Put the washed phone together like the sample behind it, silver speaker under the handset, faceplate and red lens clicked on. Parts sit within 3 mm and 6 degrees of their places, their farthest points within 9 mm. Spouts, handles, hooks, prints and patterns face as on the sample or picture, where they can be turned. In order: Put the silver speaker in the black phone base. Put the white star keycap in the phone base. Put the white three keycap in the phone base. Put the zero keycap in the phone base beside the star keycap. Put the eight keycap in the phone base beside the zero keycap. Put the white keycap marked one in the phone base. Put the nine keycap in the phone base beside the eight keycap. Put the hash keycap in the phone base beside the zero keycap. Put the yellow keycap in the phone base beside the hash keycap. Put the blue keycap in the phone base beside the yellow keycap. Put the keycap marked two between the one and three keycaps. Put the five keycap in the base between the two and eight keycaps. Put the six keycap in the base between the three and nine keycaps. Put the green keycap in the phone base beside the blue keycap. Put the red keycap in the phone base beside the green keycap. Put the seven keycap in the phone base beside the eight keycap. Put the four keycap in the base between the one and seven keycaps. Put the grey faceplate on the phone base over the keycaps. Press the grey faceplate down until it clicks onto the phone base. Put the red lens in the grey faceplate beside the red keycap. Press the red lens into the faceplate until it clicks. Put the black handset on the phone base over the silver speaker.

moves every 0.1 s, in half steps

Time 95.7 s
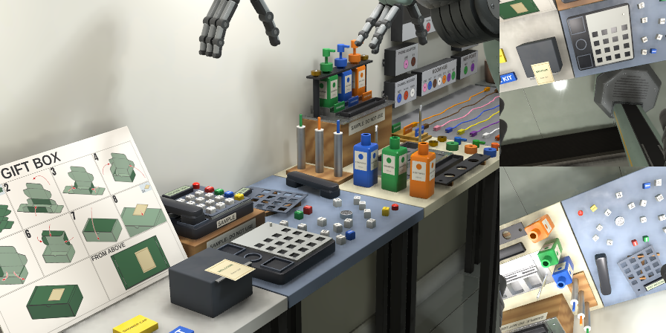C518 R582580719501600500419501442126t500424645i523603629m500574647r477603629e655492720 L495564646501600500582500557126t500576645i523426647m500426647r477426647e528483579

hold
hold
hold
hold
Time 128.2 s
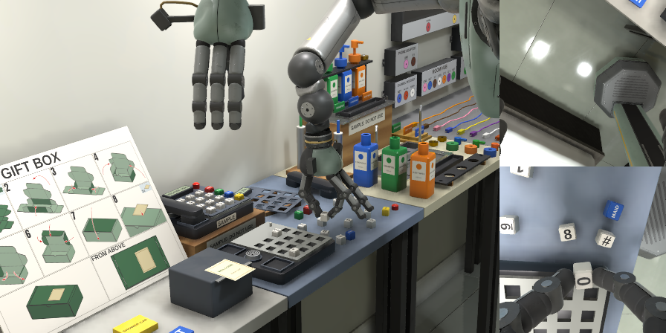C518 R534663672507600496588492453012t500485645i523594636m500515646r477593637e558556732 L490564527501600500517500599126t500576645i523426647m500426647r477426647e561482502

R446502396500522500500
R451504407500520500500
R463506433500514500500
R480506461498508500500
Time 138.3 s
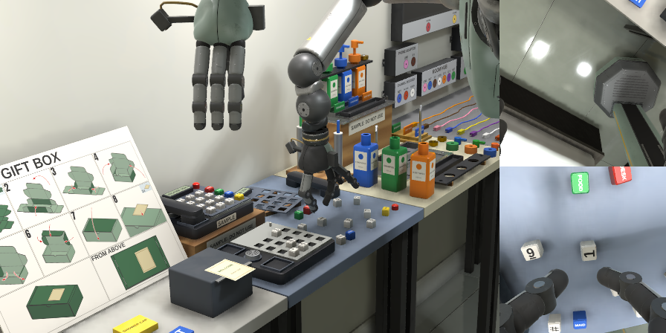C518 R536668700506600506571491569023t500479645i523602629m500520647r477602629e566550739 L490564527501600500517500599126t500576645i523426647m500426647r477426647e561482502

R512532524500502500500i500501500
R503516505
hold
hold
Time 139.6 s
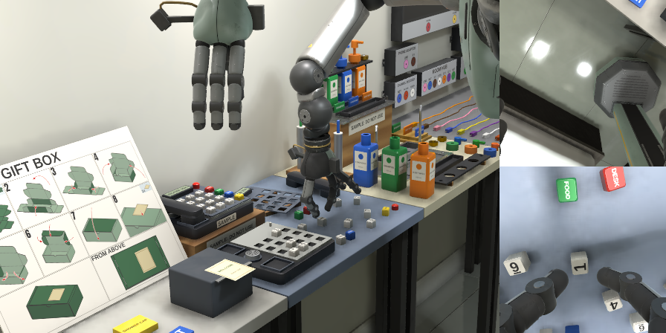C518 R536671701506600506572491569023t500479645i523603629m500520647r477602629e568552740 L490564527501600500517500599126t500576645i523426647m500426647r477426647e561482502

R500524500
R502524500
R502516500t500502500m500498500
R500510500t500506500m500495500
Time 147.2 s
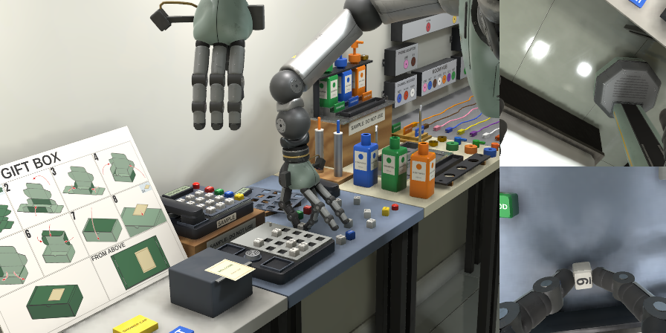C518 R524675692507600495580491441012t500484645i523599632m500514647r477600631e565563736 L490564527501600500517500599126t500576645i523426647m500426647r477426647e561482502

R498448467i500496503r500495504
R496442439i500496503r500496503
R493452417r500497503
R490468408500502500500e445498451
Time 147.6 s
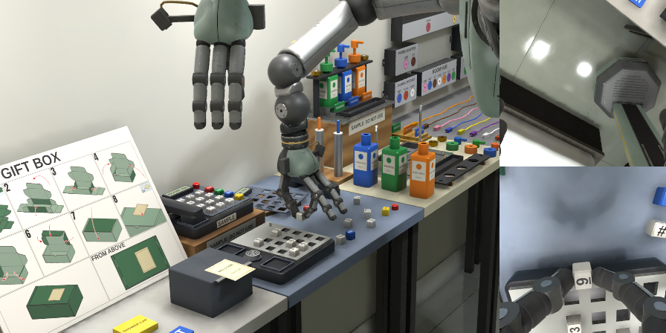C518 R523666683506600495580492441012t500484645i523595635m500514647r477595635e561560733 L490564527501600500517500599126t500576645i523426647m500426647r477426647e561482502

R492486405e444502446
R492498416i500499501r500502498
R496504439
R498508467
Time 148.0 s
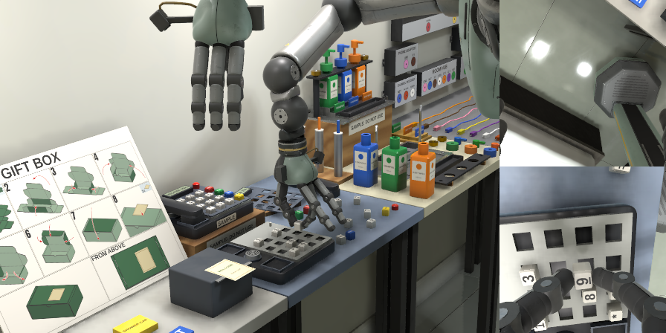C518 R521664663507600495580492440012t500484645i523593636m500514647r477594637e551561723 L490564527501600500517500599126t500576645i523426647m500426647r477426647e561482502

R501506487
R503502497
hold
R502500501
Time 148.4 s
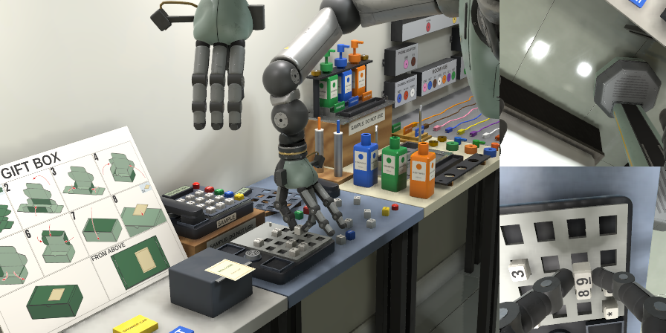C518 R521664661507600495580492440012t500484645i523593637m500514647r477593637e550562721 L490564527501600500517500599126t500576645i523426647m500426647r477426647e561482502

hold
R502510501
R502520501
R502518501502500500500
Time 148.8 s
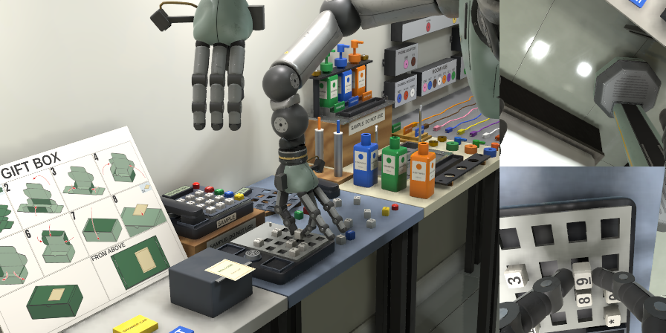C518 R521667661507600495580491440012t500484645i523593637m500514647r477593637e550563721 L490564527501600500517500599126t500576645i523426647m500426647r477426647e561482502

R500514502
R502510500
R502506501
R502502501
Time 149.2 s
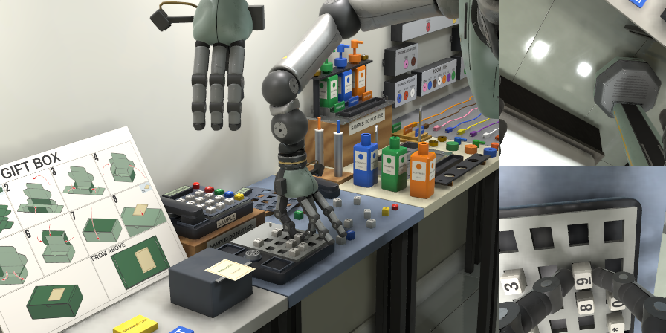C518 R521669661507600496580492440012t500484645i523593637m500514647r477593637e550565720 L490564527501600500517500599126t500576645i523426647m500426647r477426647e561482502

hold
hold
R502500501m500497499r500504497
Rt500501500m500499500r500501499
Rt500499500m500501500r500501500
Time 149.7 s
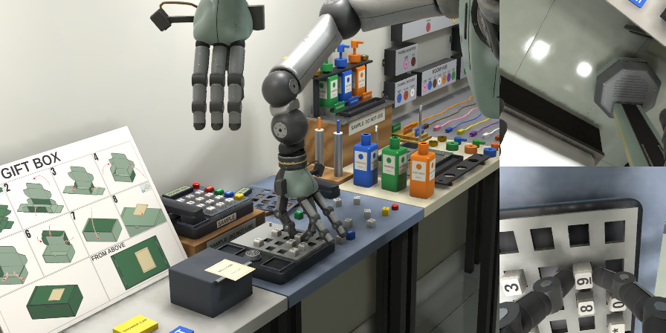C518 R521670661507600496580492440013t500484645i523593637m500515647r477593637e550565720 L490564527501600500517500599126t500576645i523426647m500426647r477426647e561482502

hold
Rt500498500m500501500r500501499
R502498501t500498500r500500501
R507480502500502500500t500495500m500503499r500498502
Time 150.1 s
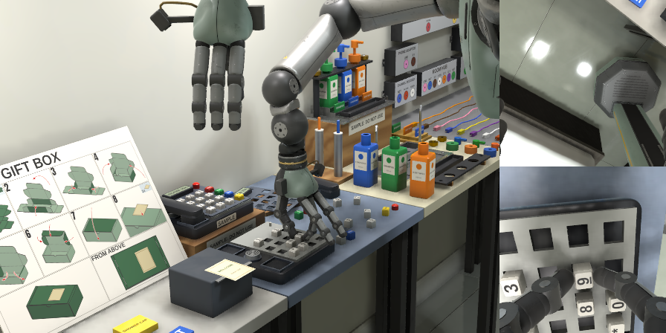C518 R521669661507600496579492440016t500483645i523593637m500516647r477593637e550565720 L490564527501600500517500599126t500576645i523426647m500426647r477426647e561482502

R517462510498506500500t500497500m500501499r500498502
R555458530496516499500t500495500i500503497m500504500r500504497
R591470552495526495500i500506495m500503500r500507494
R600504558495528495500i500508494r500505496
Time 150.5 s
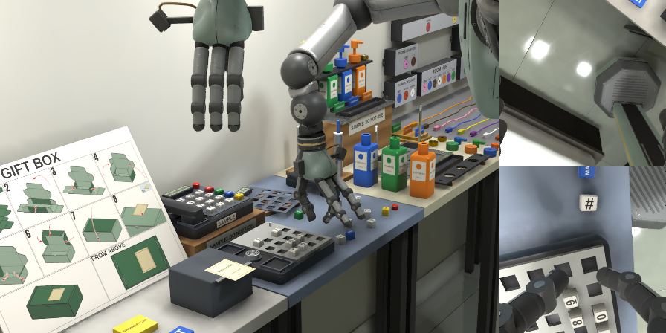C518 R534662669508599492570489429024t500478645i523596634m500520647r477595636e559562731 L490564527501600500517499599126t500576645i523426647m500426647r477426647e561482502

R588534551495526497500t500499500r500504496
R559544533497516497500i500504497r500505496e546516528
R524538513500506498500r500505496
R502522501i500501499
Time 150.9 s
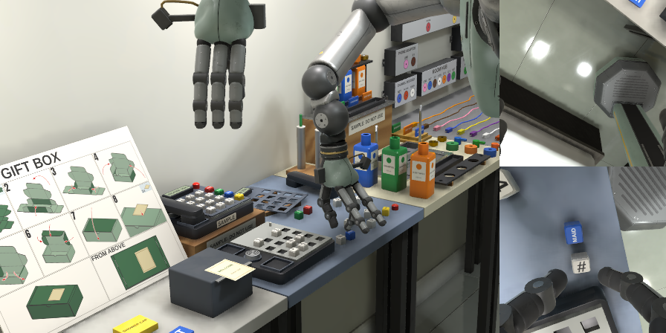C518 R544670674508599489562486423025t500478645i523602630m500520647r477597634e570565739 L491564527501600500517500599126t500576645i523426647m500426647r477426647e561482502

Rr500504497
Rr500504496
Rr500504496
R502500501i500502498
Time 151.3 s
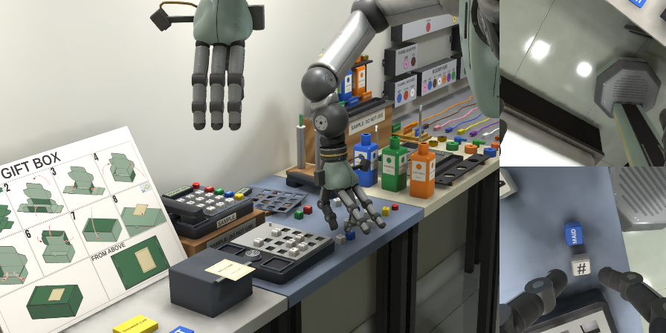C518 R544671674508599489562487423025t500478645i523601631m500520647r477601630e570565739 L490564527501600500517500599126t500576645i523426647m500426647r477426647e561482502

R502510500500498500500
R501520498500496500500
R501522498
R501516498t500503499i500502498m500498500
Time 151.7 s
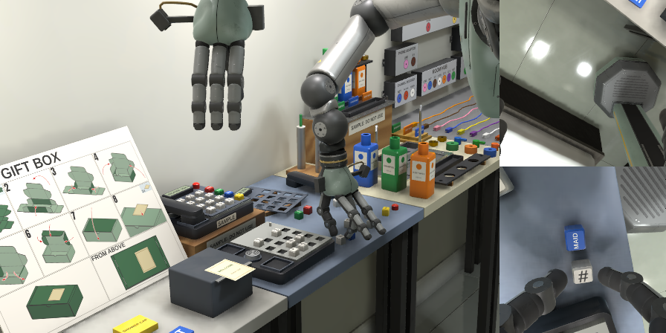C518 R544675674509599490564486424025t500478645i523601631m500520647r477602629e569567738 L490564527501600500517500599126t500576645i523426647m500426647r477426647e561482502

R504510499t500506499m500495500
R502506501t500506500
Rt500505500m500495500
Rt500505500m500495500
Rt500501500m500498500
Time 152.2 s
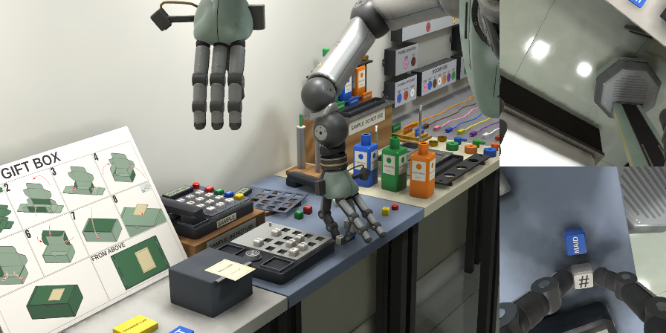C518 R544676674509599490564486424016t500483645i523600631m500516647r477602629e569568737 L490564527501600500517500599126t500576645i523426647m500426647r477426647e561482502

R502496500t500502499i500500499m500496498r500497503
R501480498500502500500i500499501r500496503
R497462495500510500500t500504499i500498501m500494498r500495504
R486450483498538500500i500499500r500494505
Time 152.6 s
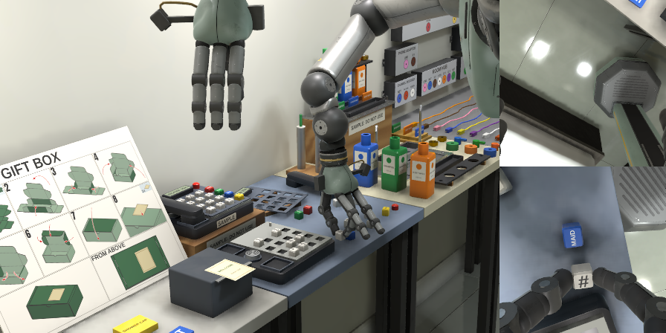C518 R544674674509599490562486423015t500483645i523598633m500515646r477599632e569566738 L490564527501600500517500599126t500576645i523426647m500426647r477426647e561482502

R475448471498566500500
R467460465500580500500i500496503r500496503e481490490
R464476463500582498500e475498483
R464484461500584498500
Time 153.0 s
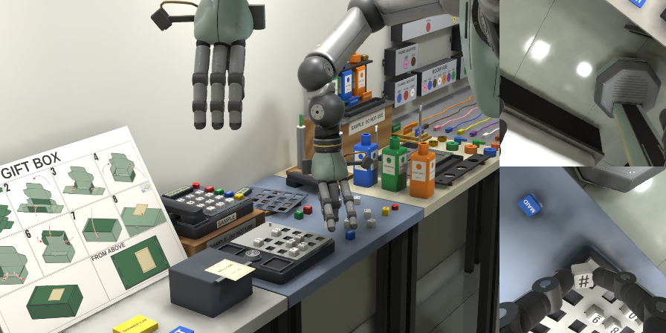C518 R537664666501599486511486402014t500484645i523595635m500515647r477594636e567565737 L490564527501600500517500599126t500576645i523426647m500426647r477426647e561482502

R466490463500584500500
R467496465500582502500
R471502466498574500500
R480506476498554500500
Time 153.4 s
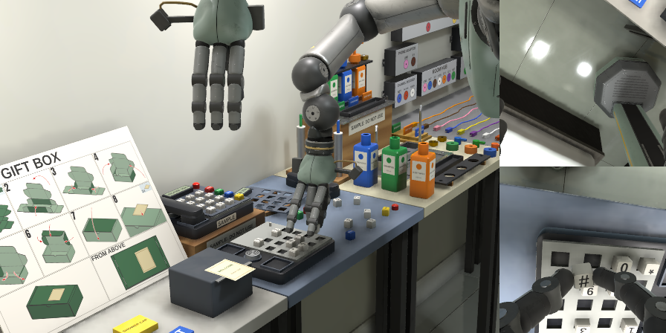C518 R529663658494599487453486413014t500484645i523593637m500515647r477593636e562569731 L490564527501600500517500599126t500576645i523426647m500426647r477426647e561482502

R488510486500532500500
R497506495500514500500
R500500500500504502500
hold
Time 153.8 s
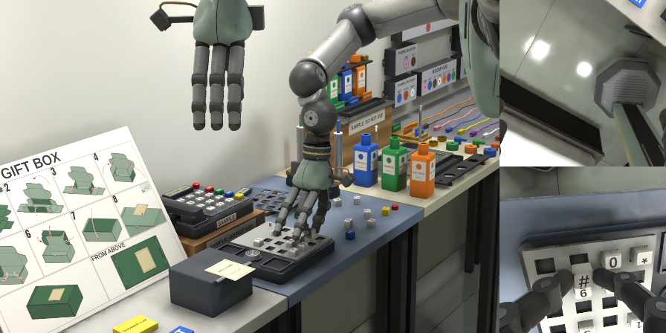C518 R527665656492599489440486421014t500484645i523593637m500515647r477593636e561571729 L490564527501600500517500599126t500576645i523426647m500426647r477426647e561482502

hold
R502510501500500500500
R504518499
R504518499
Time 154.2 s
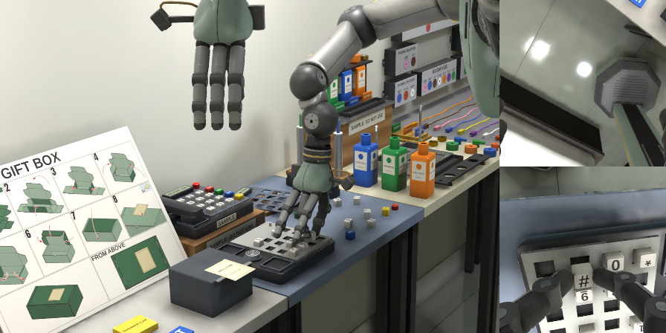C518 R527667656491599489440486421014t500484645i523593637m500515647r477593636e561572729 L490564527501600500517500599126t500576645i523426647m500426647r477426647e561482502

R502514500
R502510500
R502506501
R502502501
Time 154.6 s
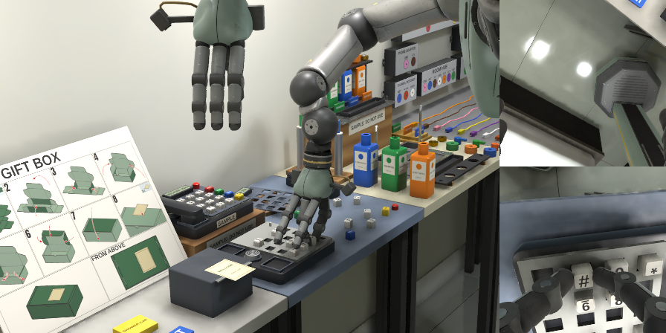C518 R527669656491599489440486421014t500484645i523593637m500515647r477593636e561574728 L490564527501600500517500599126t500576645i523426647m500426647r477426647e561482502

hold
hold
Rt500502499m500497499
R502500501t500499500m500499500
Rm500501500
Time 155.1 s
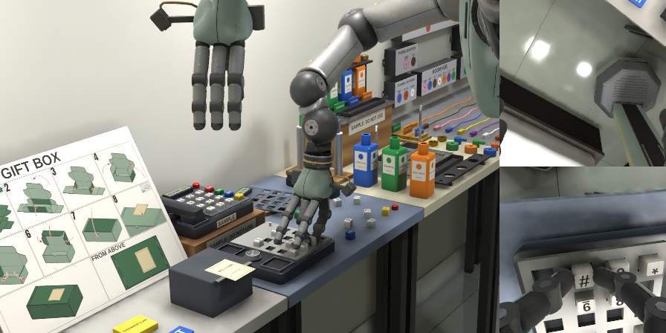C518 R527669656491599489440486421014t500484645i523593637m500516647r477593636e561574728 L490564527501600500517500599126t500576645i523426647m500426647r477426647e561482502

hold
Rt500498500m500501499
R505496503m500501500
R508482506500504500500t500495500m500504500
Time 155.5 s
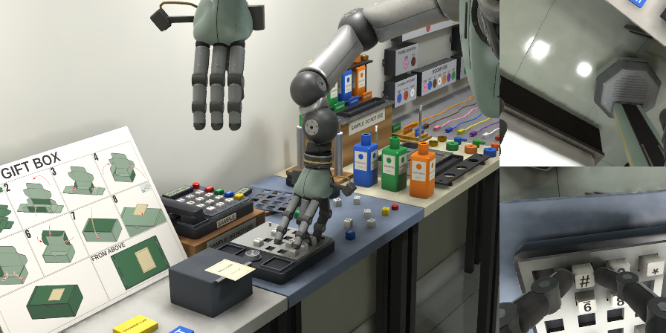C518 R528669657492599489440486421017t500483645i523593637m500518647r477593636e561574729 L490564527501600500517500599126t500576645i523426647m500426647r477426647e561482502

R514468517500510500500e506478517
R537464543500528500500i500504497m500502500r500504497e532472540
R562468569501546498500i500507495r500507495
R576478585501552498500i500508494m500499500r500507494
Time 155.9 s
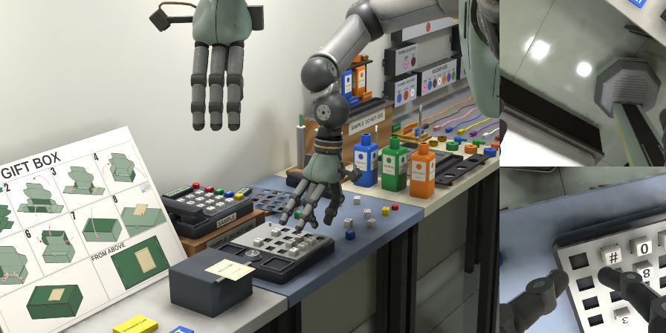C518 R535662665490599491426487434024t500479645i523596634m500520647r477596634e568569736 L490564527501600500517499599126t500576645i523426647m500426647r477426647e561482502

R577488589501554498500r500505496
R574494587500556498500i500503497r500503497
R573498583500556498500
R576502585501556498500
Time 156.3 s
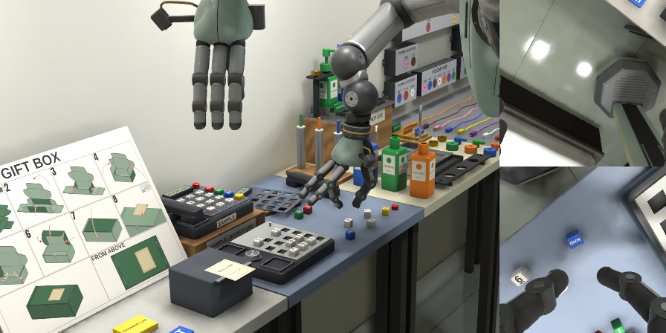C518 R551661685489599496405488471023t500479645i523601631m500520647r477601630e591564749 L490564527501600500517500599126t500576645i523426647m500426647r477426647e561482502

R573506583501554498500i500503497r500501499
R574510585501554498500
R574516585500552498500
R568526578500550498500
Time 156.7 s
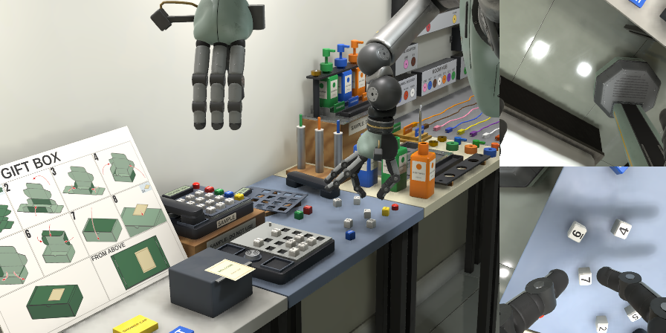C518 R565662701490599501401490507023t500479645i523600632m500520647r477602629e614556755 L490564527501600500517500599126t500576645i523426647m500426647r477426647e561482502

R560534570500544498500
R539534544500528498500
R519530520500514500500
R505518505
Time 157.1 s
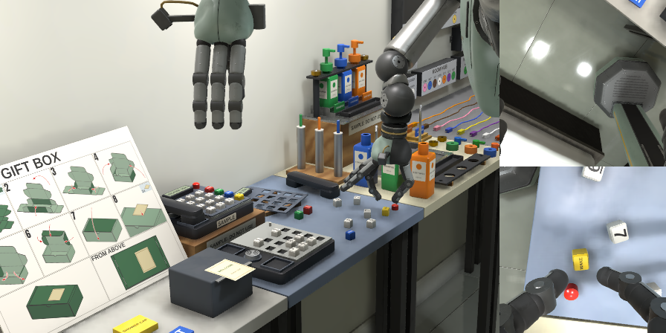C518 R576670714492600503406491534023t500479645i523600632m500520647r477602629e623552755 L490564527501600500517500599126t500576645i523426647m500426647r477426647e561482502

R502504501
hold
hold
hold
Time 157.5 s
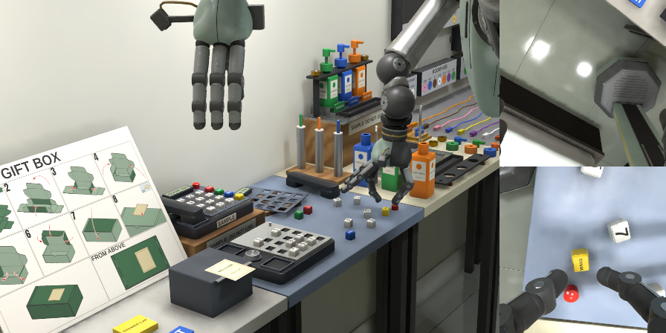C518 R576671714492600503407491534023t500479645i523600632m500520647r477602629e623552755 L490564527501600500517500599126t500576645i523426647m500426647r477426647e561482502

hold
R501500498
R501500496
hold
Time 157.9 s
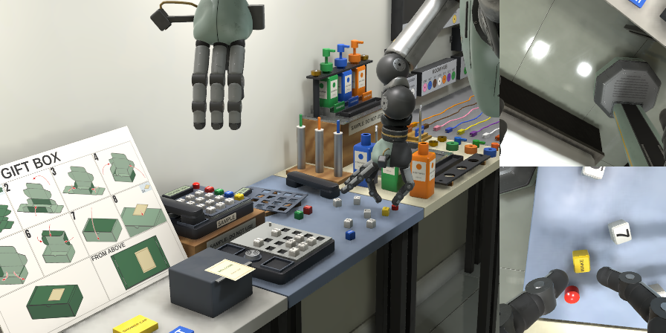C518 R576671714492600503406491534023t500479645i523600632m500520647r477602629e623552755 L490564527501600500517500599126t500576645i523426647m500426647r477426647e561482502

hold
hold
R500510498
R499522496
R500522498
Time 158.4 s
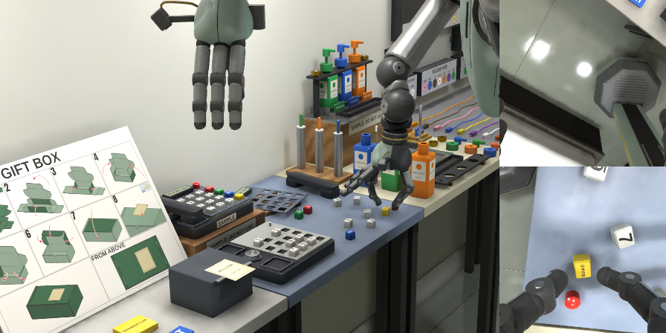C518 R576674713492600503406491534023t500479645i523600631m500520647r477602629e621554755 L490564527501600500517500599126t500576645i523426647m500426647r477426647e561482502

R500516500t500502500i500503498m500497500
R501510498t500505500m500494500
R502506500
Rt500505500m500494500
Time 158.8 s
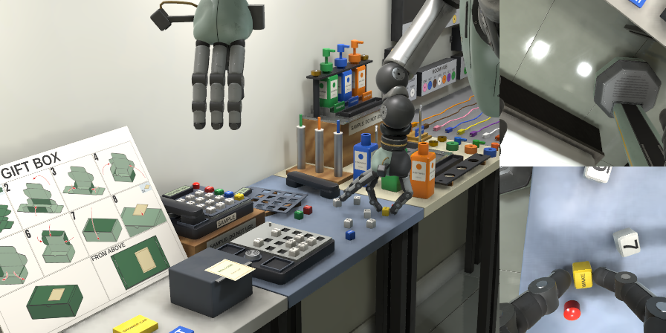C518 R575676713492600503406491534018t500481645i523602630m500516647r477602629e620555755 L490564527501600500517500599126t500576645i523426647m500426647r477426647e561482502

Rt500505500m500494500
Rt500501500m500497499
R501496498500498500500t500503499i500497503m500495498r500498502
R499480494500494500500i500494505m500495497r500497503
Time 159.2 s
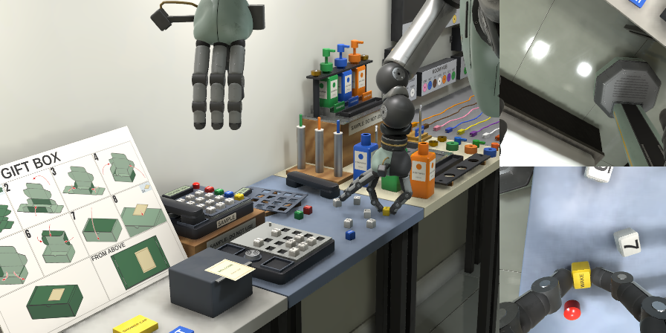C518 R575676713492600503406491534013t500483646i523602629m500514647r477602629e620555755 L490564527501600500517500599126t500576645i523426647m500426647r477426647e561482502

R491464490500484500500t500505499m500493498r500496503
R477458473500456500500i500497503m500494498r500495504
R463460455500428500500i500496503r500495504
R454468447500414500500e446514497
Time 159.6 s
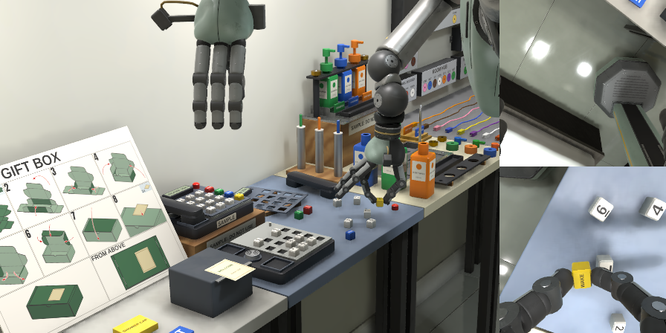C518 R569667706491600499401491495012t500484646i523596635m500513647r477596634e618555755 L490564527501600500517500599126t500576645i523426647m500426647r477426647e561482502

R452478446502410500500t500504498i500498501r500496503e436520497
R450484444502408500500i500498501e428524493
R455488443500410498500e427526487
R454488445500412500500e424522483
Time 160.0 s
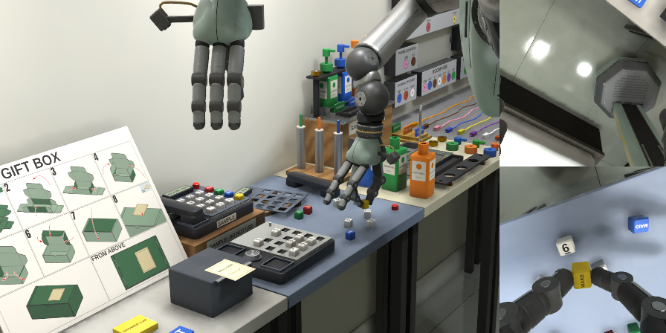C518 R560665695493600494421491439012t500484645i523593636m500513647r477593636e603559753 L490564527501600500517500599126t500576645i523426647m500426647r477426647e561482502

R454490445500410500500e419520478
R452492444500410500500
R452494446500410500500
R453496443500410500500
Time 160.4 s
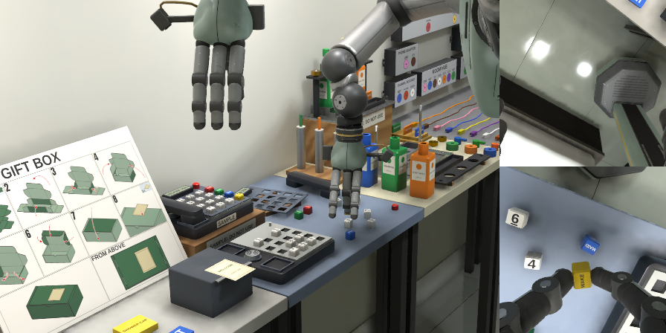C518 R549663683498600491478491403012t500484645i523593636m500513647r477593636e586563748 L490564527501600500517500599126t500576645i523426647m500426647r477426647e561482502

R453496443500410500500
R452498444500410502500e412504449
R452498446500410502500
R456502447500414500500
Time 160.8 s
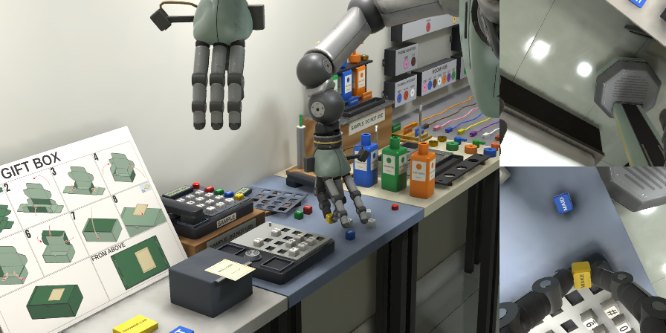C518 R538663670505600492551491415012t500484645i523593636m500513647r477593636e567565737 L490564527501600500517500599126t500576645i523426647m500426647r477426647e561482502

R462504452500424500500
R471506466500442502500
R485506481500466502500
R494504493500484500500
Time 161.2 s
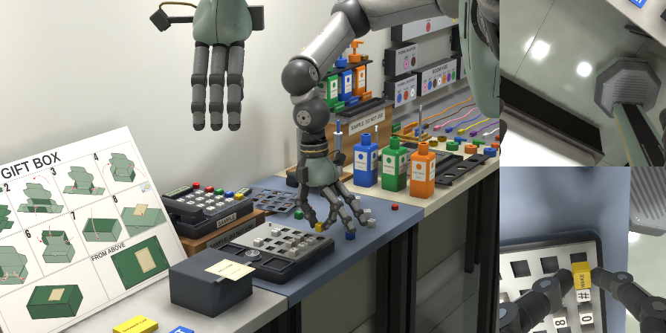C518 R532664663507600495579491439012t500484645i523593636m500513647r477593636e557566728 L490564527501600500517500599126t500576645i523426647m500426647r477426647e561482502

hold
hold
hold
hold
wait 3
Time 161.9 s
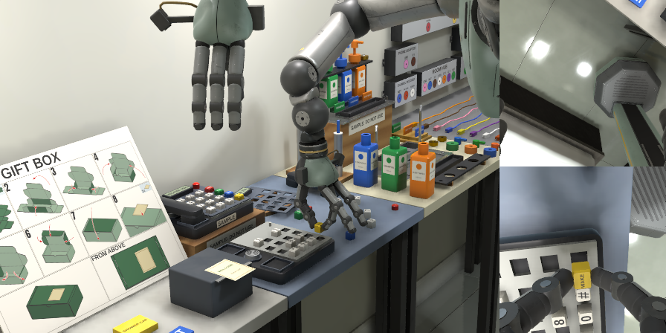C518 R532665663507600495579491440012t500484645i523593636m500513647r477593636e557566727 L490564527501600500517500599126t500576645i523426647m500426647r477426647e561482502

hold
R502510501
R505520503500498500500
R504520501
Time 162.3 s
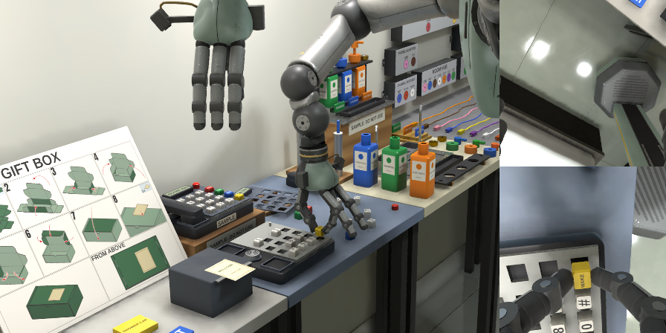C518 R532667663507600495580491440012t500484645i523593636m500513647r477593636e557567727 L490564527501600500517500599126t500576645i523426647m500426647r477426647e561482502

R502514500
R502510501
R502506501
hold
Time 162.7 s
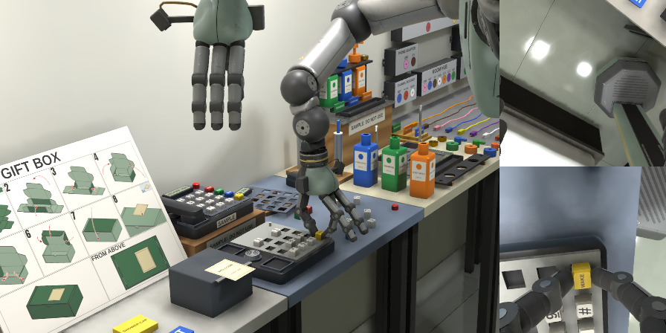C518 R532670663507600495580491441012t500484645i523593636m500513647r477593636e557568727 L490564527501600500517500599126t500576645i523426647m500426647r477426647e561482502

hold
R502500500t500503499m500495498
R502502500t500501500m500498500
Rt500499500m500501500
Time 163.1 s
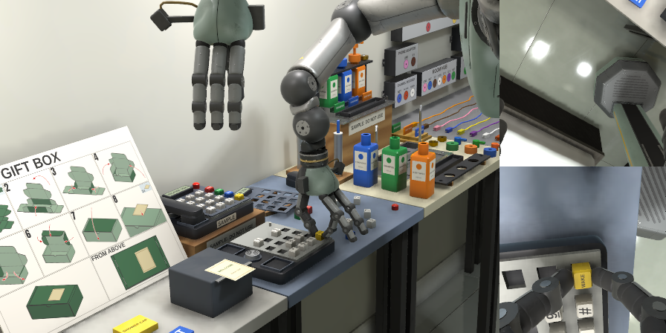C518 R532670663507600495580491440013t500484645i523593636m500514648r477593636e557568727 L490564527501600500517500599126t500576645i523426647m500426647r477426647e561482502

hold
Rt500498500m500500499
R502498501t500498500m500500499
R505486505500502500500t500495500m500503499
